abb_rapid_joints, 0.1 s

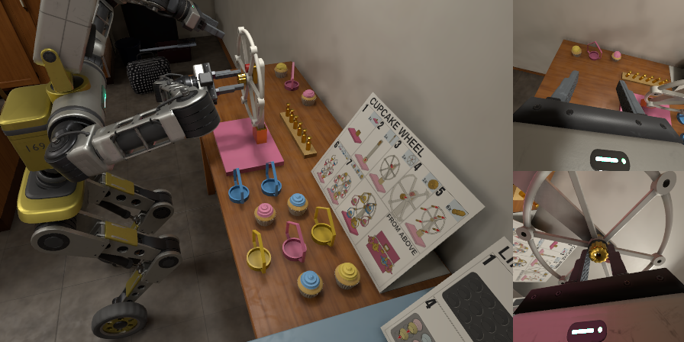R joints 110 14 -106 124 16 -105 -36, 484 -12 255, 100 -1 1, 1 83 56, 33. L joints 146 60 -117 122 -106 72 64, 484 255 301, 81 8 -58, 5 -100 -7, 70. Torso joints 236. Base. Camera 273 -897 768, 21 69 -70, 96 -29 0
T_ROB_R: MoveAbsJ [110.2,14.4,-106.1,123.8,15.6,-104.8,-36.1], vmax, fine, tool0;
T_ROB_R: g_MoveTo 32.8;
T_ROB_L: MoveAbsJ [145.9,60.1,-116.8,122.5,-105.7,72.4,63.8], vmax, fine, tool0;
T_ROB_L: g_MoveTo 69.7;
Set_torso [236.2];
Set_base [0.0,0.0,0.0];

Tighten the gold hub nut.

T_ROB_R: MoveAbsJ [110.1,14.4,-106.1,123.8,15.6,-104.8,-35.9], vmax, fine, tool0;
T_ROB_R: g_MoveTo 23.4;
